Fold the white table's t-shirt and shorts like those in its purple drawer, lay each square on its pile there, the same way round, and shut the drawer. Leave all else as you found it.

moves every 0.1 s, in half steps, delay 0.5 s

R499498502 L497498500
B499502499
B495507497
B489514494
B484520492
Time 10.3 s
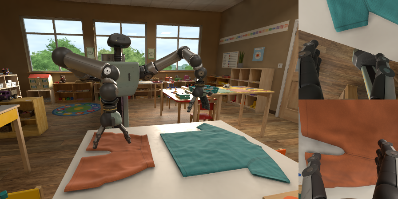C514 R459589400501600500590499544126t500425645i523574647m500574647r477574647e396494434 L581574481500600499410500456126t500576645i523426647m500426647r477426647e568479552

R500494507 B479527489
L501498506 B475533487
B471539484
B468543482
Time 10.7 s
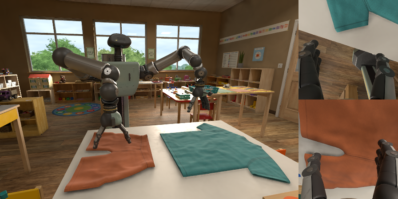C514 R459590402501600501590499543126t500425645i523574647m500574647r477574647e397494438 L582574482500600500410500457126t500576645i523426647m500426647r477426647e570479554

B464547480
B462550479
B461553479
B459556478
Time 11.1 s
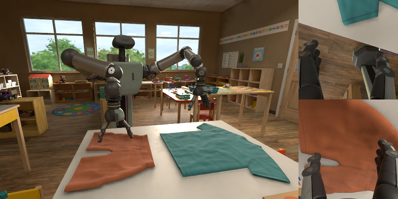C514 R461589420501600500592499539126t500425645i523574647m500574647r477574647e399494455 L588574494500600499408500461126t500576645i523426647m500426647r477426647e578479565

B458556477
B459555477
B459555477
B460554478
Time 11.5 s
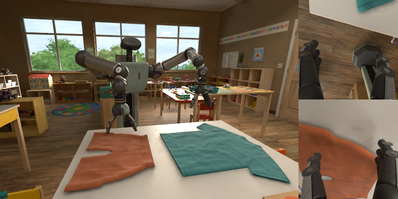C514 R465589440501600500594499534126t500425645i523574647m500574647r477574647e406494481 L595573507500600499406500467126t500576645i523426647m500426647r477426647e590479580

B462551479
B465546481
B468543482
B472538485
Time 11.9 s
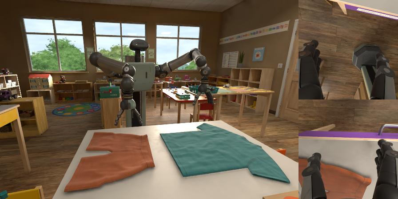C514 R471589468501600500597499526126t500425645i523574647m500574647r477574647e415494510 L607574525500600499403500474126t500576645i523426647m500426647r477426647e606479595

B475533487
B479526489
B484520491
B490514494
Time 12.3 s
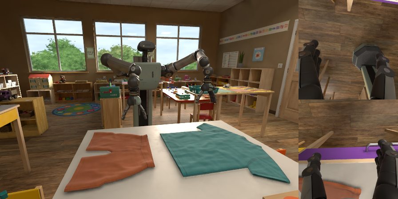C514 R478589488501600500598499520126t500425645i523574647m500574647r477574647e424494534 L616574537500600499402499480126t500576645i523426647m500426647r477426647e619479608

B495507497
hold
hold
hold
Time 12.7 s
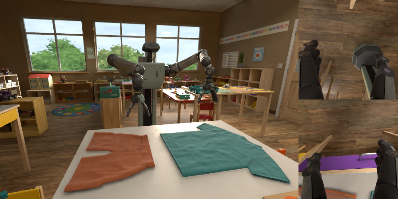C514 R482589499501600500598499517126t500425645i523574647m500574647r477574647e430494548 L622574544500600499402499483126t500576645i523426647m500426647r477426647e628479615

hold
hold
R499498502
hold
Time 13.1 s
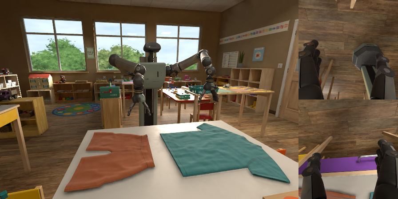C514 R482590500501600500599499517126t500425645i523574647m500574647r477574647e431494550 L622574543500600499401500483126t500576645i523426647m500426647r477426647e629479616

hold
hold
hold
E491494
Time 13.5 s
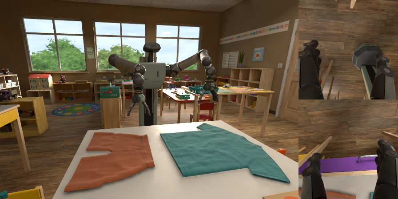C514 R482589500501600500599499517126t500425645i523574647m500574647r477574647e431494550 L622574544500600499401500483126t500576645i523426647m500426647r477426647e629479616

E473481
E455470
E453468
E467478
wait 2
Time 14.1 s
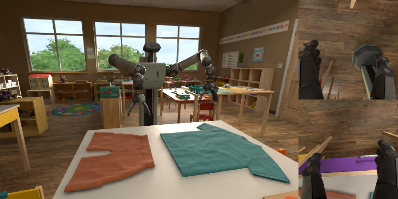C514 R482589500501600500599499517126t500425645i523574647m500574647r477574647e431494550 L622574544500600499401500483126t500576645i523426647m500426647r477426647e629479616

hold
hold
hold
hold
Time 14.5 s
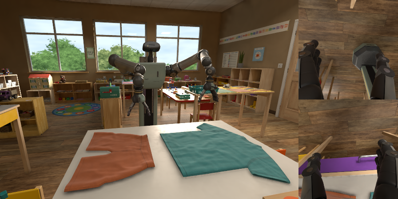C514 R482589500501600500599499517126t500425645i523574647m500574647r477574647e431494550 L622574544500600499401500483126t500576645i523426647m500426647r477426647e629479616

R506504501495510493500t500502500i500498500m500498500r500498500
R512510502490520486500t500506500i500494500m500494500r500494500
R514514502487524481500t500509500i500491500m500491500r500491500
R516514501487524481500t500510500i500490500m500490500r500490500
R516514501487524481500t500510499i500490499m500490499r500490499
R516512501487524481500t500508500i500490500m500490500r500490500
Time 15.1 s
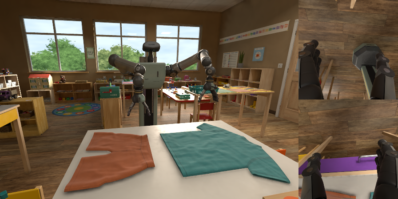C514 R482589500501600499599499516126t500425645i523574647m500574647r477574647e429495550 L622574544500600499401500483126t500576645i523426647m500426647r477426647e629479616

R516512501487524481500t500506500i500489500m500489500r500489500
R518512501489524482500t500506500i500489500m500489500r500489500
R518512501489524482500t500506500i500489500m500489500r500489500
R518514501487524481500t500508500i500489500m500489500r500489500
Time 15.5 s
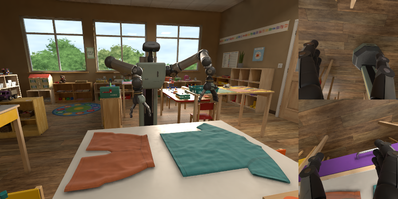C514 R486593499513599489599487499111t500434646i523563647m500563647r477563647e420500551 L622574544500600499401500483126t500576645i523426647m500426647r477426647e629479616

R516514503487524483500t500508499i500489500m500489500r500489500
R516512503487524483500t500509499i500490500m500490500r500490500
R518512501487524481500t500510500i500495500m500495500r500495500e489522502
R518514501487522481500t500510500i500496500m500496500r500496500
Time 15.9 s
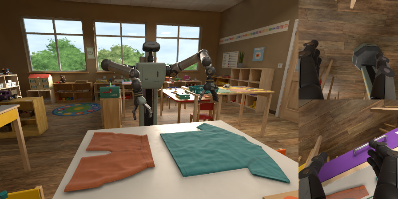C514 R491596499524594476594471480088t500443646i523548647m500548647r477548647e413505553 L622574544500600499401500483126t500576645i523426647m500426647r477426647e629479616

R518514503487522483500t500510500
R518512501487524481500t500499500
R518514501489524482500t500506499i500495499m500495499r500495499
R518514501489524482500t500501500i500499500m500499500r500499500
